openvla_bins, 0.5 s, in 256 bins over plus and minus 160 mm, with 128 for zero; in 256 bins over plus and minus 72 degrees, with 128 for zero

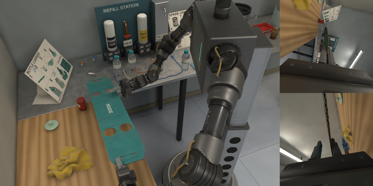R -166 8 1471, -82 38 -43, 10 83 55, 30. L -91 288 1053, -32 -49 81, -9 -83 -55, 2. Base. Camera 1144, -5 -75 -66

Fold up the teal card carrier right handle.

99 47 155 136 118 124 56 129 120 116 137 126 130 0 128 128 128
